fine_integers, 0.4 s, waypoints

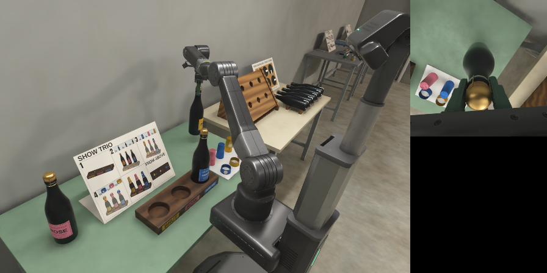R 718 -307 1051, 0 1 -100, 67 -74 -1, 34. Base. Camera -273 687 1609, 57 -63 -52, -70 -71 9
71822,-30713,105076,-29226,-11338,31,3375,0,0,0

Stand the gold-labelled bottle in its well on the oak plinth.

71145,-29567,106085,-29313,-11364,31,0,4,3,1
